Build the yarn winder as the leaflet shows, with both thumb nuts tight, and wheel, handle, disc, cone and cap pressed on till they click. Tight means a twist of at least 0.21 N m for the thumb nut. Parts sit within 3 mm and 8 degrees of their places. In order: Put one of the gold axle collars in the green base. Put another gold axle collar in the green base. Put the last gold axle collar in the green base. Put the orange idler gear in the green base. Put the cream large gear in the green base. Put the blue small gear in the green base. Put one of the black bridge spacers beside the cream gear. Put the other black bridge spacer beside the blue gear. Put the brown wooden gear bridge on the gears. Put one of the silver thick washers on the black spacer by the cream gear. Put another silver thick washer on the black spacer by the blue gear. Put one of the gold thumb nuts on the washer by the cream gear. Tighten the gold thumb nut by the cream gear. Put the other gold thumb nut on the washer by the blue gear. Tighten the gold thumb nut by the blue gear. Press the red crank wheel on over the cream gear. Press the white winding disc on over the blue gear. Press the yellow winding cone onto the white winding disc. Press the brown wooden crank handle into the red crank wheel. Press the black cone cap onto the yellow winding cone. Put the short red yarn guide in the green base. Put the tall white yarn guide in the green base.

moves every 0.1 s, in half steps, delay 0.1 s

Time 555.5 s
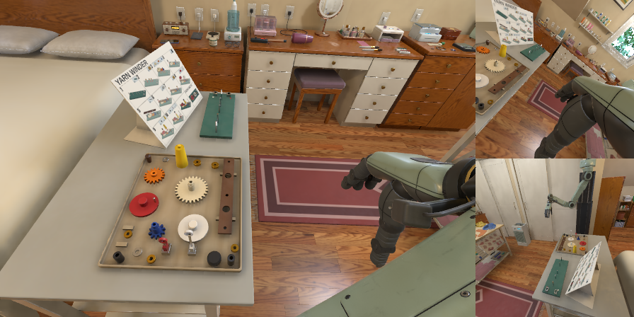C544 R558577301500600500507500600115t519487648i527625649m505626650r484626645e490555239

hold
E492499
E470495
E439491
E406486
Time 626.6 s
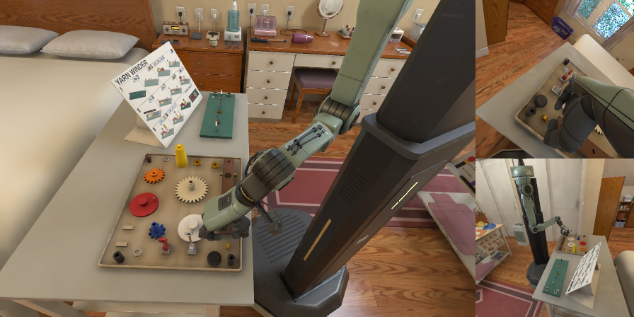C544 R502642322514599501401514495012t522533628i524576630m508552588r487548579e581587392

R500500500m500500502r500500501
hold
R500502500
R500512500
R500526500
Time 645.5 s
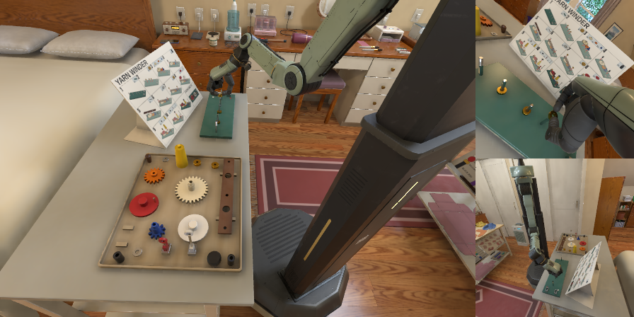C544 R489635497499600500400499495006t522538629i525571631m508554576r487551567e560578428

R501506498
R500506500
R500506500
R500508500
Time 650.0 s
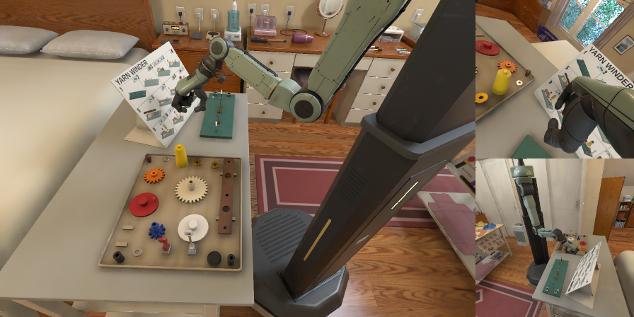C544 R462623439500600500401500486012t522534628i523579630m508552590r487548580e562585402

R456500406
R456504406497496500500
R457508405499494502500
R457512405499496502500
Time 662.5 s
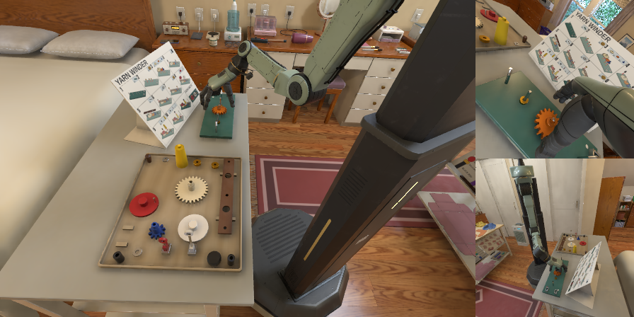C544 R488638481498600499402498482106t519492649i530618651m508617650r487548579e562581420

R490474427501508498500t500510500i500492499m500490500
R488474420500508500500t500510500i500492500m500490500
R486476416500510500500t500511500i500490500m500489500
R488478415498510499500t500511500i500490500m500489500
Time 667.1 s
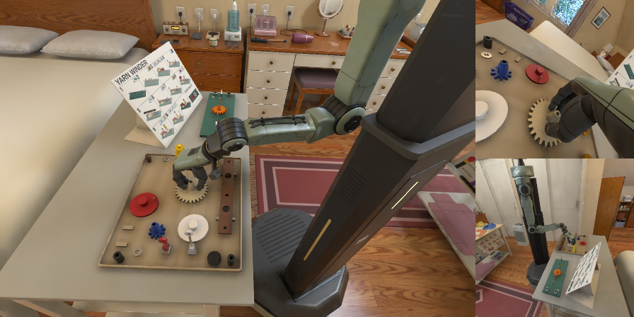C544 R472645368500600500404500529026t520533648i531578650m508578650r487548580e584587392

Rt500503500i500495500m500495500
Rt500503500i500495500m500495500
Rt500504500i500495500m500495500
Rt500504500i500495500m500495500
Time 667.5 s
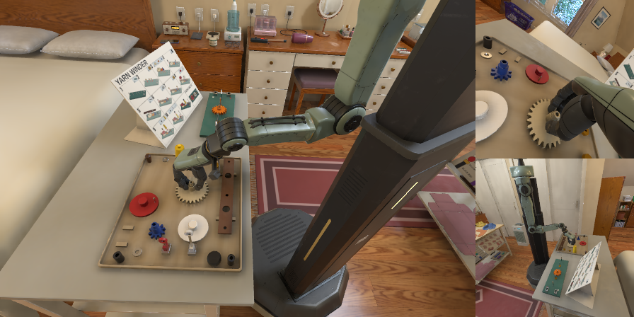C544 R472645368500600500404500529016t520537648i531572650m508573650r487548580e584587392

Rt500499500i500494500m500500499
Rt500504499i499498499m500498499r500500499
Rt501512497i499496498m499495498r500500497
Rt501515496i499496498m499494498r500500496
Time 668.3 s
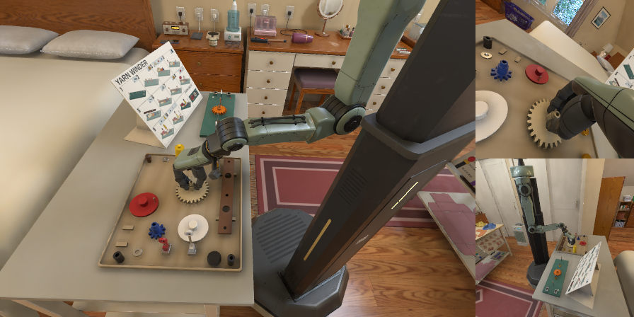C544 R472644368500600500404500529011t519539648i531569650m508570650r487549574e584587392

R500474500i498491497r500501497
R500470500t502514496m500493497r500501497
R500470500t502516495i498491497m500492497r500501497
R500480500t502518494i498490496m500491496r500501497
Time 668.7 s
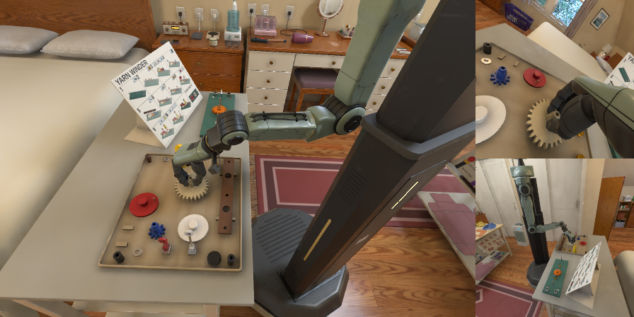C544 R472639368500600500404500529011t519539648i531569650m508570649r487550571e584587392

R500490500
R500498500r500501498
Rr500502499
hold
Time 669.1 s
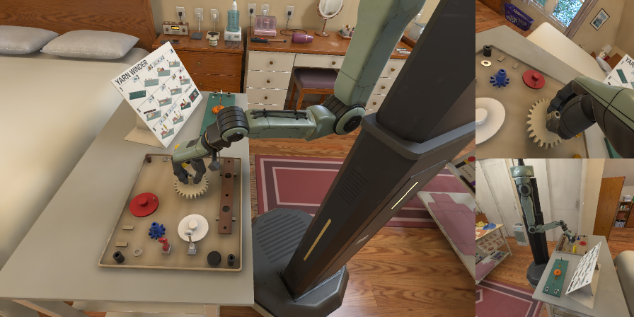C544 R472637368500600500404500529010t519540648i531569650m508570650r487551568e584587392

R500490503500502500500
R502472507
R502456520500502500500
R507450539500504500500
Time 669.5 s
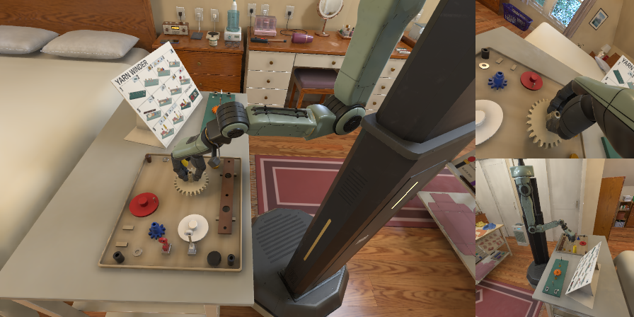C544 R472633370500600500405500530010t519540648i531569650m508570650r487552568e584587392

R510448560500508500500
R515452580502510501500
R516458594502510501500
R517468599503512500500t503518494i498490497
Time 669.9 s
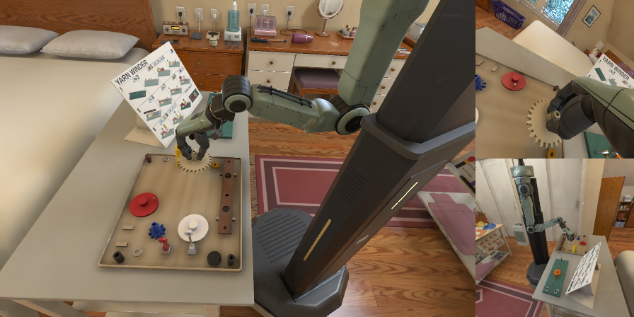C544 R475622385499600500407499536010t519540648i531569650m508570650r487552568e587587392

R518476601503512500500
R518480603503512500500
R517484605503514500500
R517490605502514501500
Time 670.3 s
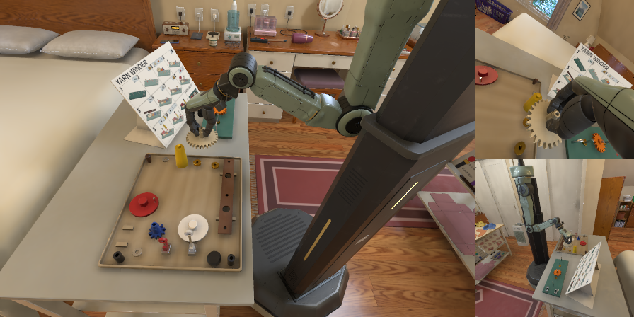C544 R479616407499600500410499544010t520540648i531569650m508570650r487552568e590587390

R517494605502512501500
R519498606503512500500
R519502606503514500500
R517506605503514500500
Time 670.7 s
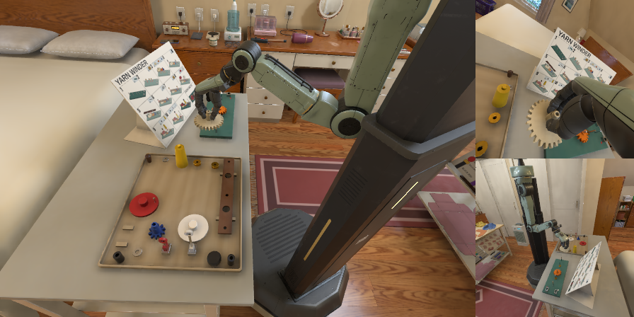C544 R483615430498600500415498552010t520540648i531569650m508570650r487552568e588587388

R516514604504514501500
R515520601504512501500
R516528591503510500500
R513534573503510500500
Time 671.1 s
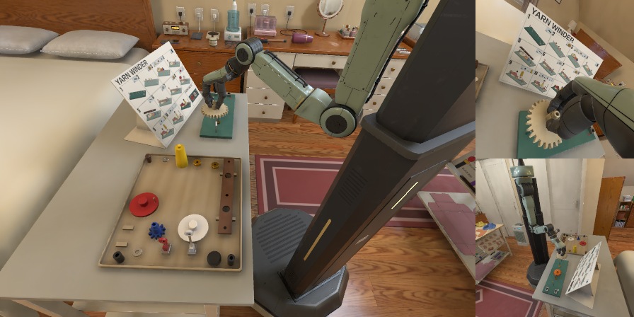C544 R487619453498600501420497560010t520540648i531569650m508570650r487552568e582587389

R507538548503508500500
R504536524
R502526510
hold
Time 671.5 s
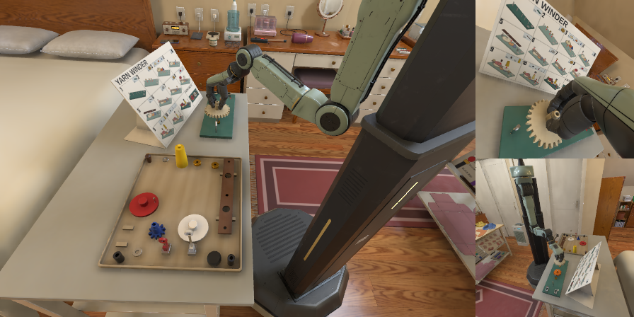C544 R488627462498600502423497563010t520540648i531569650m508570650r487552568e580587391

R500502500
hold
hold
R500504500
R500506500
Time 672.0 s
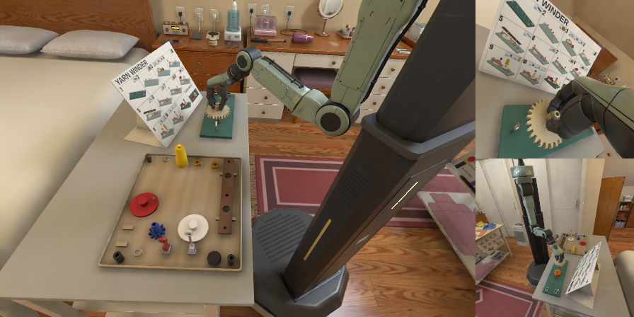C544 R488627462498600502423497563010t520540648i531569650m508570650r487552568e580587391

R500506500
R500506500
R500508500499500502500
R500508500
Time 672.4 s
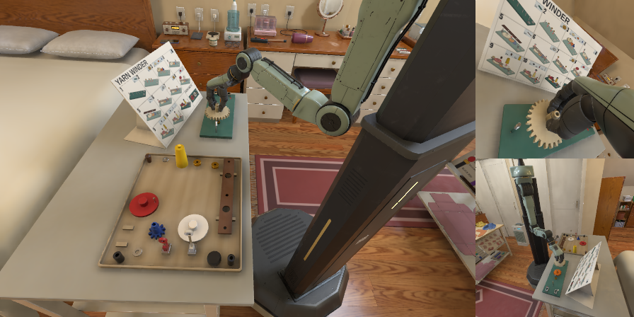C544 R488629462498600502423497563010t520540648i531569650m508570650r487552568e580587390

R500508500
R500508500
hold
hold
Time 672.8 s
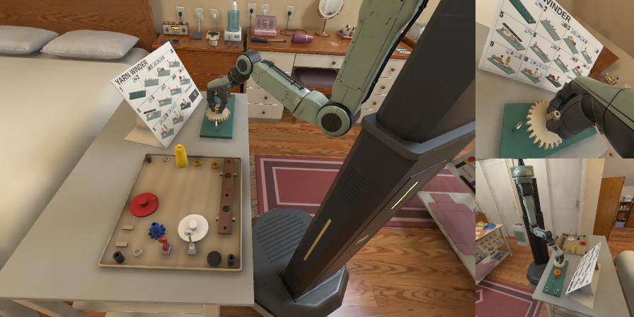C544 R488631462497600502423497563010t520540648i531569650m508570650r487552568e580587390

hold
R500512500
R500524500
R500530500
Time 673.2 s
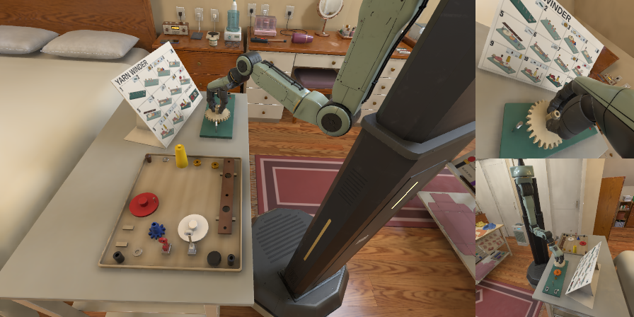C544 R488632462497600502423497563010t520540648i531569650m508570650r487552568e581587390

R500532500
R499528502t504518495i497489496m499490496
R500520500
R500508500
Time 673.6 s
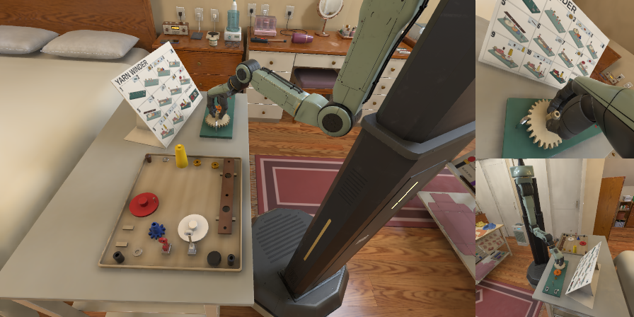C544 R488639462498600502423497563010t520539648i531569650m508569649r487552568e581587390

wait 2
R500504500t501510497i499494498m500496498
Rt500499500i500499500m500499500
Ri500501500m500501500
hold
Rt501500500i500501500m500501500
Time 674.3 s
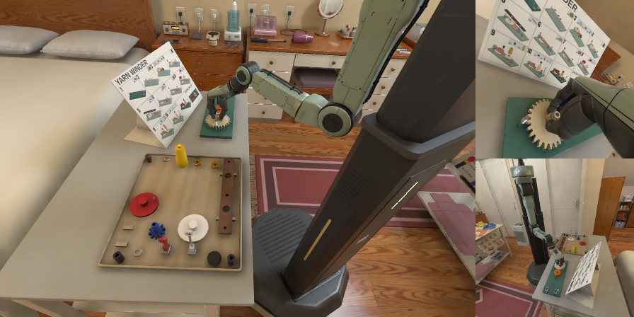C544 R488640462497600502423497563013t520537649i531569650m508569650r487552568e581587390

Rt500499500i500501500m500502500
Rt500495500i500506500m500506500r500500501
Rt499491500i500512499m500512500r500498505
Ri500513499m500514500r500499506
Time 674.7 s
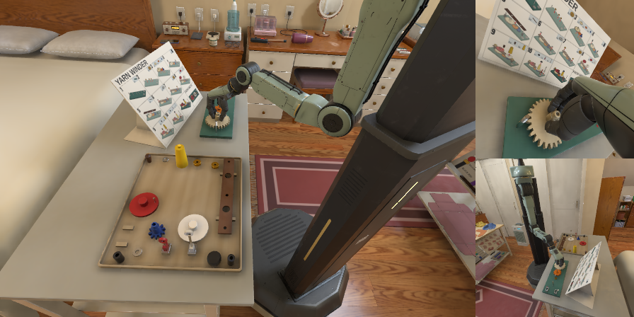C544 R488640462497600502423497563020t520534649i531573650m508574650r487552568e581587390

Rt499496500i500508500m500508500r500499506
Rt500500499i500502500m500502500r500499506
Rt500501500r500498505
R500488500r500498504
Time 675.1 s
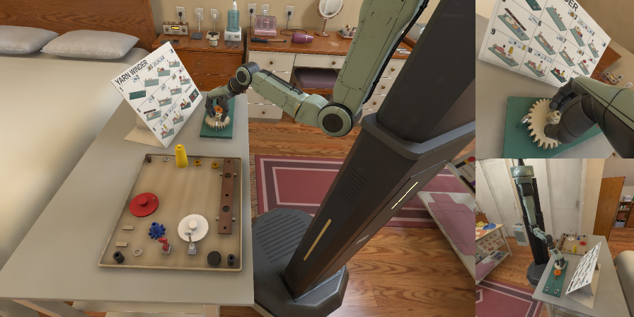C544 R488640462497600502423497563035t519529648i531583650m508584650r487550576e581587390

R500472500
R500456497
R497444495
R494444479500498500500
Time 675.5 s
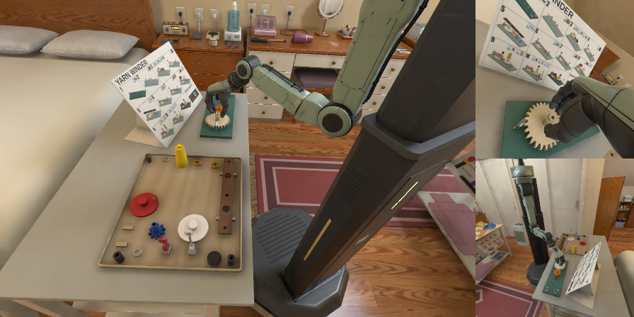C544 R488633462497600502423496563035t520529649i531583650m508583650r487548579e581587390

R488452459500496500500
R483464436498496499500
R476472416498494499500
R474482403498494499500
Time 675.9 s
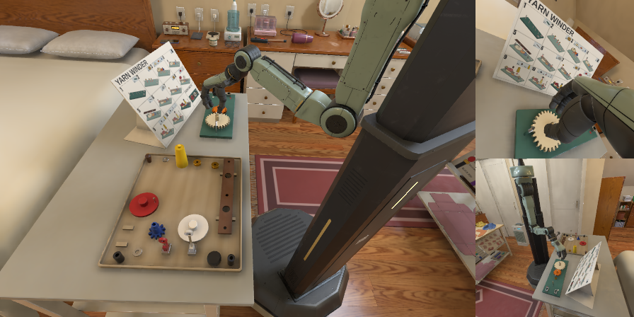C544 R485623451497600502421497561034t520529649i531583650m508583650r487548579e582587389

R473490397498494499500
R473494397498492499500
R473498397498492499500
R470502398497492500500
